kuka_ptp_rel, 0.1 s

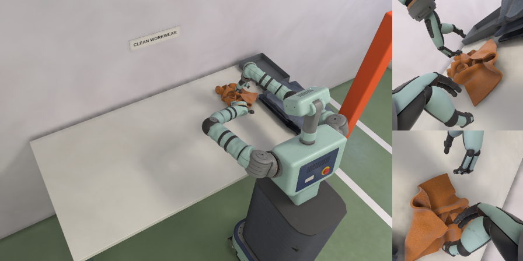R joints 84 17 -23 40 68 -105 -27, 696 -150 112, 19 -57 -80, 28 81 -51, 39, tips 13 14 104, 18 65 105, 3 66 105. L joints 93 36 -90 91 55 -61 98, 602 -16 63, 17 -8 -98, -93 30 -19, 44, tips 12 -11 104, 18 -68 106, 4 -68 105. Torso joints 211. Base. Camera -548 949 1554, 57 -35 -75, -50 -87 3

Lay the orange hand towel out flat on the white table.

R: PTP_REL {A1 -0.02, A2 -0.56, A3 -0.73, A4 -0.60, A5 -0.72, A6 1.25, A7 -2.53}
L: PTP_REL {A1 -0.53, A2 0.03, A3 -0.07, A4 0.16, A5 -1.23, A6 0.31, A7 0.05}
L: GRIP(44.7)
